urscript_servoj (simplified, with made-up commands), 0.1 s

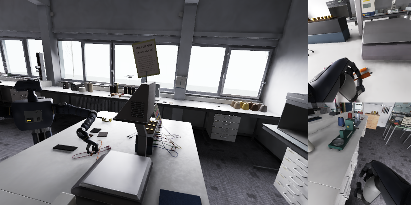R joints 132 88 -109 130 -108 84 -78, 458 -361 221, 30 37 -88, 64 -76 -10, 7, tips 18 31 106, 18 63 108, 7 43 74, -10 40 66, -21 39 59. L joints 74 60 -84 88 -143 69 -59, 660 437 32, 45 -15 -88, -32 -95 0, 0, tips 18 -35 106, 19 -53 107, 6 -45 64, -10 -41 58, -22 -41 52. Torso joints 720. Base. Camera 1700 332 761, -81 53 -25, 53 84 7
right: servoj([2.3014, 1.5378, -1.9060, 2.2734, -1.8780, 1.4627, -1.3613])
right: rq_move(237)
right: set_thumb([0.018, 0.031, 0.106])
right: set_index([0.018, 0.063, 0.108])
right: set_middle([0.007, 0.043, 0.074])
right: set_ring([-0.010, 0.040, 0.066])
right: set_little([-0.021, 0.039, 0.059])
left: servoj([1.2938, 1.0397, -1.4626, 1.5353, -2.4910, 1.2031, -1.0279])
left: rq_move(255)
left: set_thumb([0.018, -0.035, 0.106])
left: set_index([0.019, -0.053, 0.107])
left: set_middle([0.006, -0.045, 0.064])
left: set_ring([-0.010, -0.041, 0.058])
left: set_little([-0.022, -0.041, 0.052])
set_torso([0.720])
set_base([0.000, 0.000, 0.0000])

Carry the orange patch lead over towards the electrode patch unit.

right: servoj([2.2999, 1.5382, -1.9073, 2.2703, -1.8787, 1.4599, -1.3637])
left: servoj([1.2821, 0.9683, -1.4674, 1.5202, -2.5188, 1.2270, -0.9934])
left: rq_move(254)
left: set_thumb([0.018, -0.040, 0.104])
left: set_index([0.020, -0.049, 0.105])
left: set_middle([0.006, -0.045, 0.063])
left: set_ring([-0.011, -0.042, 0.057])
left: set_little([-0.021, -0.040, 0.052])
set_base([0.000, 0.000, 0.0003])
